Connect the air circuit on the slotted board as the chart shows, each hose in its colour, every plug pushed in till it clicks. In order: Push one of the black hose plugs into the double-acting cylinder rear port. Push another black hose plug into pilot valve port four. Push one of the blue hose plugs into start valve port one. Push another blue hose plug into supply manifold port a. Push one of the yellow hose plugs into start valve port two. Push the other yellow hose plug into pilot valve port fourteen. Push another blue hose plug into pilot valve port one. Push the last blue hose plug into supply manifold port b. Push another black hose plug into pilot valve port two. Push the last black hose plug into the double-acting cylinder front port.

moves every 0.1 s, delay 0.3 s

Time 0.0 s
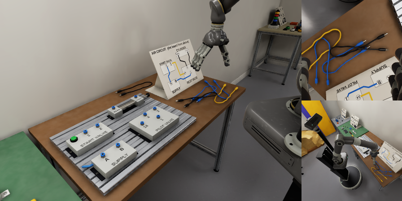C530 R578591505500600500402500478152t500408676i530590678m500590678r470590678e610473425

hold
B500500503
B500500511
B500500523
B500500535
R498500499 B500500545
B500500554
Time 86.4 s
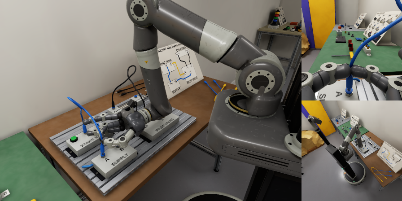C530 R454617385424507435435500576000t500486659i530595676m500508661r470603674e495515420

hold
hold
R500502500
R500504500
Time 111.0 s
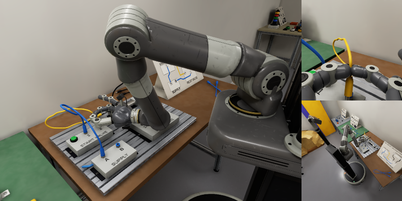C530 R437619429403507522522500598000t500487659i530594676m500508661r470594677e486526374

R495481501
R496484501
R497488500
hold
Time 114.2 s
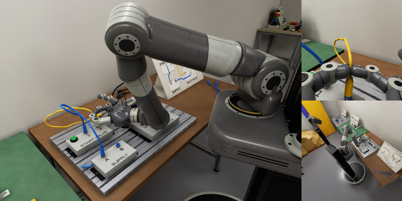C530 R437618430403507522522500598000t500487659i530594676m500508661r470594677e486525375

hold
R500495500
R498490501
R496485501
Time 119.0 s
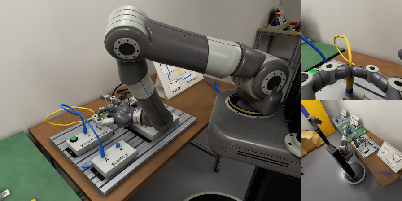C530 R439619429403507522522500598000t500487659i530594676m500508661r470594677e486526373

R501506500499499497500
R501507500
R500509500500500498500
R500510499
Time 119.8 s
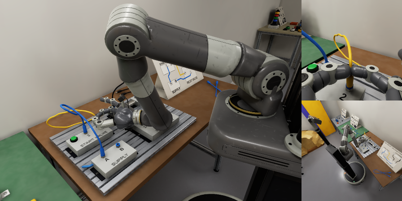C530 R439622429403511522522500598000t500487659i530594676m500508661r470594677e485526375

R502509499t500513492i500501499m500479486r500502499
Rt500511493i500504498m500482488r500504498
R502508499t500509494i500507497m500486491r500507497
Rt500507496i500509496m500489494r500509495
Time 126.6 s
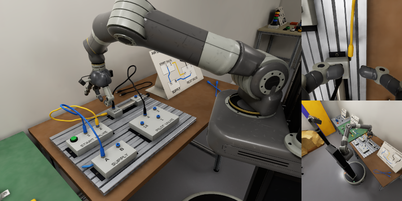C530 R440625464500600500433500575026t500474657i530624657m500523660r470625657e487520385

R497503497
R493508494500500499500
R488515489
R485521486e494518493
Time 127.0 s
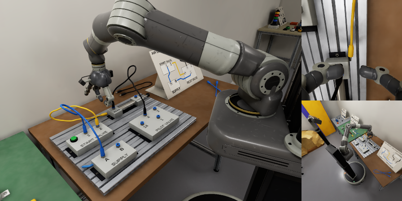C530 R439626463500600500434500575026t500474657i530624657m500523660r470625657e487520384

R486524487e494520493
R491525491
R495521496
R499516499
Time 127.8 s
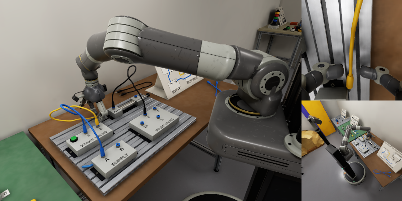C530 R432642457501600500433501575026t500474657i530624657m500523660r470625657e483532382

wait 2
Rt500503500m500496500
Rt500504500
Rm500495500
Rt500504500m500495500
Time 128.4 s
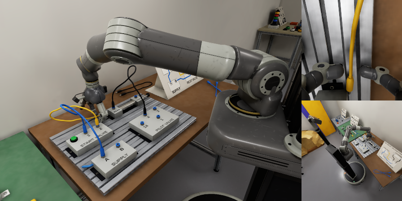C530 R432642457501600500433500575025t500475657i530624657m500523660r470625657e483532382

Rm500495500
Rt500503500m500495500
Rt500503500m500495500
Rt500504500m500495500
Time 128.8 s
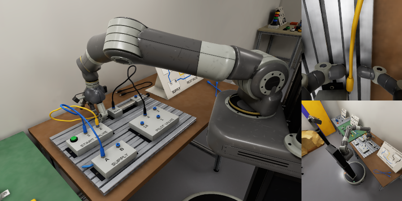C530 R432642457500600500433500575015t500479658i530624657m500517660r470625657e483532382

Rt500504500m500495500
Rt500504500m500495500
Rt500504500m500495500
Rt500505500m500495500
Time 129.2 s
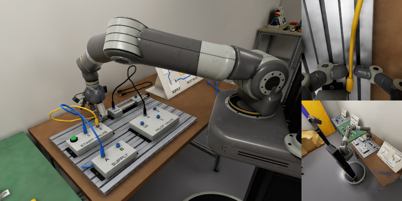C530 R432642457500600500433500575006t500482658i530624657m500511660r470625657e483532382

Rt500506499m500494499
Rt500506496i500497502m500491494r500497502
Rt500512492i500493506m500481488r500494505
R500499500t500516489i500493506m500475482r500493506
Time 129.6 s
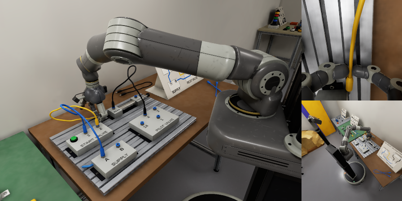C530 R432642457500600500433500575003t500484659i530624657m500510661r470625657e483532382

R500497500i500492506m500476484r500492506
R500494500i500492506r500492506
R500490500i500492506r500492506
R501483501i500492505r500492505
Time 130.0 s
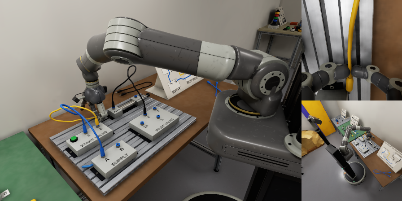C530 R432642457500600500433500575000t500486658i530618662m500507659r470619662e483532382

R501477501i500492505r500492505
R500476500i500492505r500492505e504489496
R500478499i500492505r500492505
R499484499i500492504r500492505
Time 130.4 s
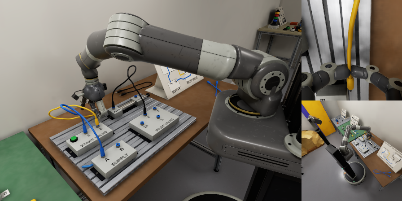C530 R432636457500600500433500575000t500486658i530609669m500507659r470609669e484527382

R500489500i500494503
Ri500495502
Ri500496502r500499500
R499500500
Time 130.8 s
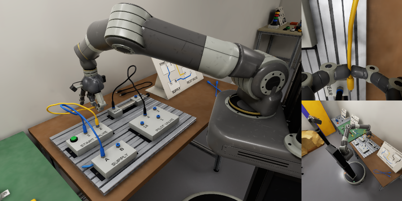C530 R432627457500600500433500575000t500486658i530599674m500507659r470600674e486524381

hold
Rr500498501
Rr500497501
hold
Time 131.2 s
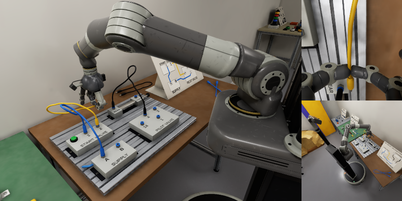C530 R432627457500600500433500575000t500486658i530595676m500507659r470598675e486524381

hold
R501500500e502493504
Re505485511
Re508480516
Re509480517
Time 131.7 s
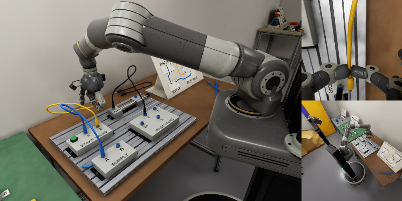C530 R432627457501600500433500575000t500486658i530594677m500507659r470595676e486523382

Re509481517
Re509483518
Re509485518
R500499500500499500500e509486518
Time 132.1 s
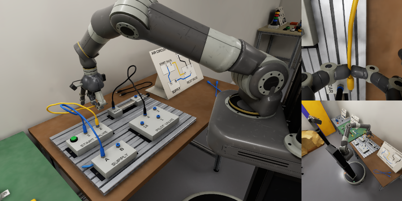C530 R432627457501600500434500575000t500486658i530594677m500507659r470595676e490514389

Re509487519
Re509488519
Re509490519
Re509491519
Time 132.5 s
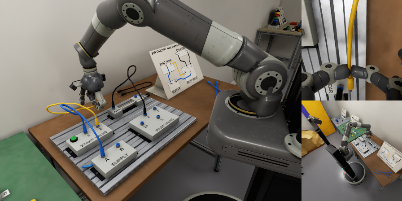C530 R432627457501600500433500574000t500486658i530594677m500507659r470595676e494508397

R500500500
hold
hold
hold
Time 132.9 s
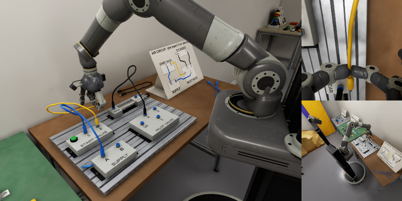C530 R432627457500600500433500574000t500486658i530594677m500507659r470595676e497505404

hold
hold
hold
R500499500500502501500
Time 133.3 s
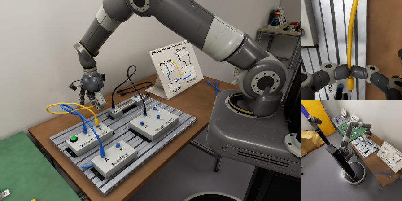C530 R432627457501600500433500574000t500486658i530594677m500507659r470595676e497505404

R500497500500505502500
R499494499500509502500
R499492498499513503500
R499490498499517505500
R500487499500520506500
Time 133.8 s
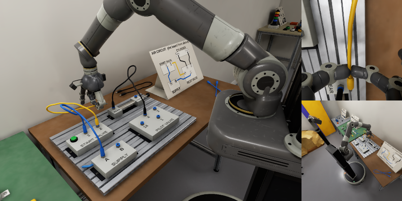C530 R432625457498600500439499579000t500486658i530594677m500507659r470595676e497503403

R500486498499522506500
R499486497499523506500
R499487498500523506500
R499486497499523507500
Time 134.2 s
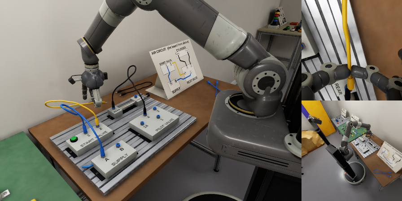C530 R431621456491600500461496592000t500486658i530594677m500507659r470595676e501498400

R500486496499523507500
R499486497499523506500
R499487497500523506500
R498486497500522507500
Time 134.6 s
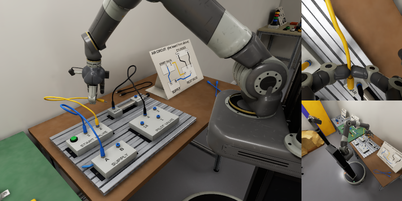C530 R431614455481598505502496600000t500486658i530594677m500507659r470595676e504493394

R499486497501520508500
R499485498503518510500
R499484498505515513500
R500483498508512515500
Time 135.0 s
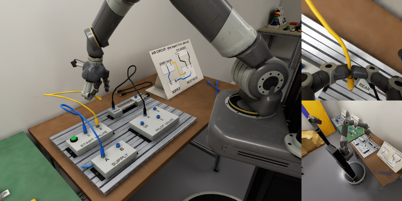C530 R430609454474596511532498595000t500486658i530594677m500507659r470595676e508489386

R500484499510509515500
R500485500510507515500
R500489500509505513500
R501490501508504511500
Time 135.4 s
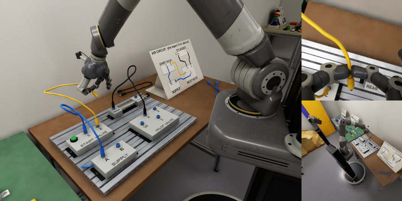C530 R429600453457586529553498585000t500486658i530594677m500507659r470595676e517481380

R501490501508504509500
R500489501507503509500
R499489498507503510500e509496515
R500487499510505514500
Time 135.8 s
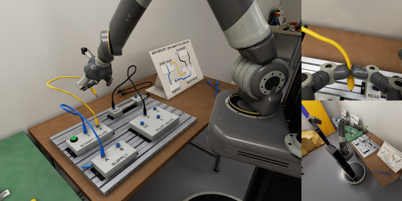C530 R429596454447574541559498581000t500486658i530594677m500507659r470595676e527474391

R502486496512508516500
R507487494513511515500
R514490491512514513500
R521493487512517511500
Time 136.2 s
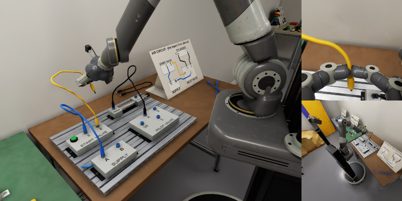C530 R430589454438554556566499575000t500486658i530594677m500507659r470595676e529473395

R527496485511519509500
R532500483510519507500
R536503481509519505500
R541507479509518504500
